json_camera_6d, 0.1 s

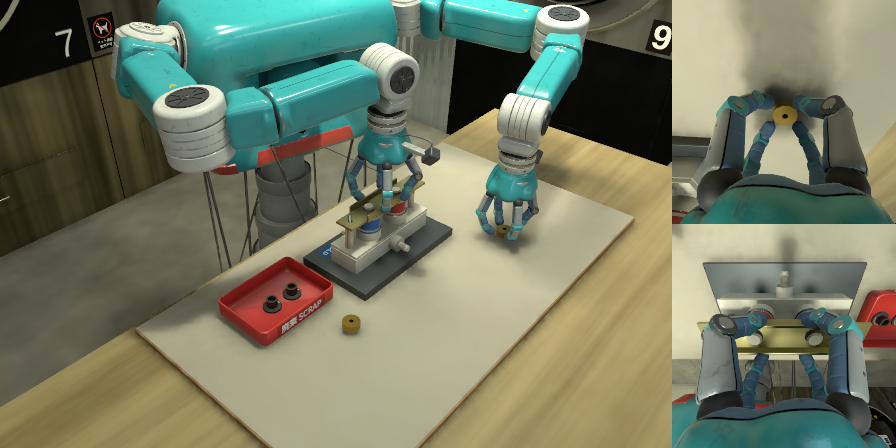R 78 -48 1044, 1 81 59, -100 3 -2, 56, tips 0 -33 123, 33 0 123, 0 36 123, -36 0 123. L 300 6 1130, 1 81 58, 99 -8 9, 33, tips 0 22 123, 23 0 123, 0 -24 123, -23 0 123. Base. Camera 1477, -1 -81 -58
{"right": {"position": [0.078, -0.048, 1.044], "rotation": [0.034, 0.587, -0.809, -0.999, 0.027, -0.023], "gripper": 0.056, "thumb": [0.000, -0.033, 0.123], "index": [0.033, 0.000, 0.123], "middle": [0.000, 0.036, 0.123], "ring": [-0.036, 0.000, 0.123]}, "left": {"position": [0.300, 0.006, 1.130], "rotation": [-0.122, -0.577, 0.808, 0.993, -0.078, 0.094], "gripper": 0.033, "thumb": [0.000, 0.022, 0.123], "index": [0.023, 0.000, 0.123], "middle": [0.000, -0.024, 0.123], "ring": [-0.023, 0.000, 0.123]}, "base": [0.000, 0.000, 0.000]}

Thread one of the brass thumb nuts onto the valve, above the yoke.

{"right": {"position": [0.077, -0.047, 1.044], "rotation": [0.033, 0.586, -0.809, -0.999, 0.025, -0.023], "gripper": 0.041, "thumb": [0.000, -0.021, 0.119], "index": [0.014, 0.001, 0.117], "middle": [-0.002, 0.015, 0.116], "ring": [-0.016, 0.001, 0.117]}, "left": {"position": [0.300, 0.010, 1.132], "rotation": [-0.121, -0.576, 0.809, 0.993, -0.078, 0.094], "gripper": 0.024, "thumb": [0.000, 0.017, 0.123], "index": [0.018, 0.000, 0.123], "middle": [0.000, -0.019, 0.123], "ring": [-0.018, 0.000, 0.123]}, "base": [0.000, 0.000, 0.000]}
